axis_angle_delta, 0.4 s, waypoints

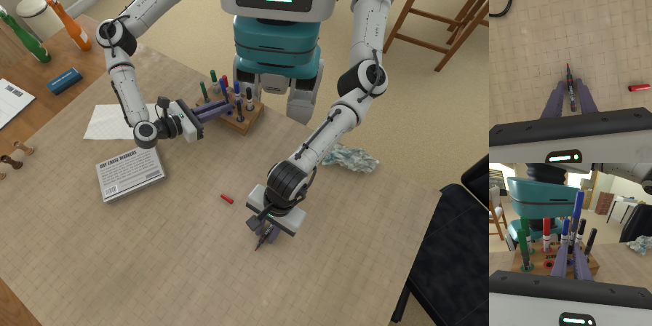R 344 -103 959, -72 64 -26, 66 75 0, 12. L 691 93 886, 25 -10 -96, -36 -93 0, 29. Camera 815 112 1598, -41 -16 -90, -23 97 -7

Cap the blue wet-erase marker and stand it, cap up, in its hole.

right position: 3.3 -2.0 0.8; rotation: -0.68 -0.73 -0.01 5.4; gripper: 0.0
left position: 0.0 0.0 0.0
